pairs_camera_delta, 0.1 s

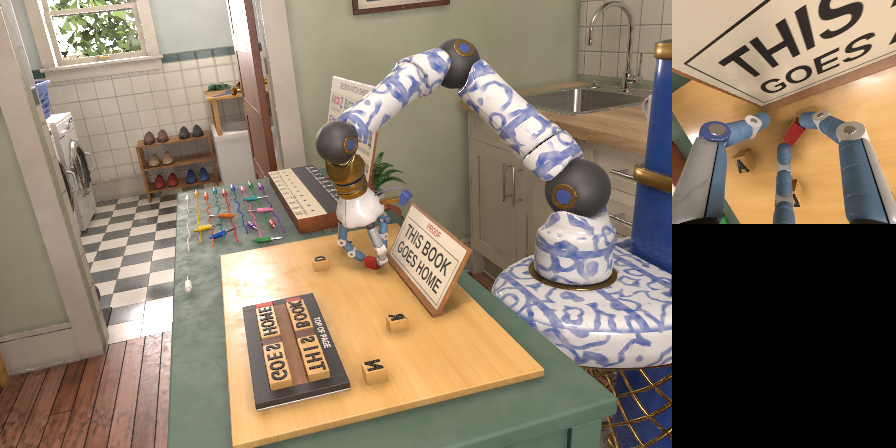R 76 56 1084, 30 79 54, -59 59 -54, 40, tips 0 -27 147, 25 14 147, -25 14 147. Base. Camera 480, -11 -93 -35

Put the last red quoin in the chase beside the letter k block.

position x=+0 y=+2 z=+1 rotation rx=-0.1 ry=+0.0 rz=+0.1 grip=-10 thumb thumb_x=+0 thumb_y=+2 thumb_z=-1 index index_x=-2 index_y=-1 index_z=-1 middle middle_x=+2 middle_y=-1 middle_z=-1 | base forward=+0 left=+0 turn_left=+0.0
